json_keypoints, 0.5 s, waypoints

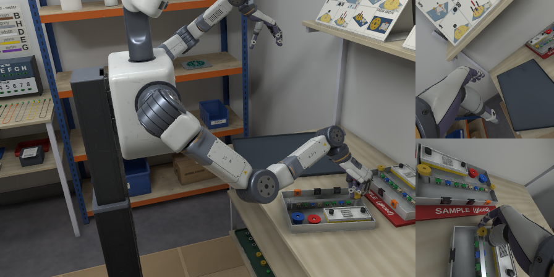R 685 -199 54, -1 1 -100, 74 -68 -1, 2, tips 4 35 125, 27 59 126, 7 45 70, -10 42 62, -22 41 56. L 551 297 464, 0 0 -100, -100 0 0, 96, tips 15 12 123, 21 -106 124, 4 -106 125, -13 -107 122, -28 -104 102. Base. Camera -8 -1138 814, 19 88 -44, 97 -23 -6
{"right": {"points": [685.5, -199.9, 173.9, 676.7, -191.6, 54.0, 693.1, -206.6, 53.8], "thumb": [3.6, 34.7, 124.5], "index": [27.0, 59.2, 125.9], "middle": [6.7, 44.5, 70.2], "ring": [-10.0, 41.9, 61.6], "little": [-21.5, 41.0, 55.5]}, "left": {"points": [551.4, 296.8, 584.1, 493.4, 296.7, 464.1, 609.4, 296.8, 464.1], "thumb": [15.1, 12.0, 123.1], "index": [21.1, -105.7, 124.2], "middle": [4.0, -106.2, 125.3], "ring": [-12.5, -106.9, 121.5], "little": [-28.1, -104.4, 102.2]}, "base": [0.0, 0.0, 0.000]}

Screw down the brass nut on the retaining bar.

{"right": {"points": [685.6, -199.3, 173.9, 677.5, -191.7, 54.0, 692.2, -205.2, 53.8], "thumb": [18.6, 41.1, 121.5], "index": [17.4, 54.0, 122.8], "middle": [6.7, 44.5, 68.4], "little": [-21.9, 41.0, 55.2]}, "left": {"points": [552.0, 297.5, 584.2, 493.9, 297.4, 464.2, 609.9, 297.4, 464.1]}, "base": [0.1, 0.0, 0.001]}
